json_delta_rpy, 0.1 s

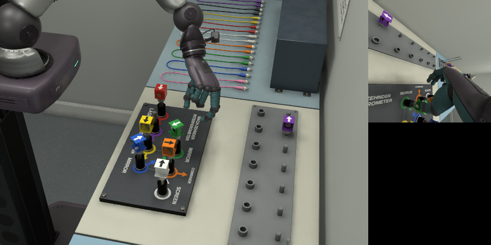R 505 28 150, -25 -31 -92, 83 -56 -4, 53, tips 15 13 124, 24 80 125, 6 81 126, -10 40 66, -21 39 59. Base. Camera 679 -925 915, -16 75 -64, 98 22 0

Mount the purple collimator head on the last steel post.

{"arm": {"position": {"x": 19.9, "y": 9.9, "z": -3.5}, "rotation": {"roll": 1.7, "pitch": -1.3, "yaw": 2.8}}}
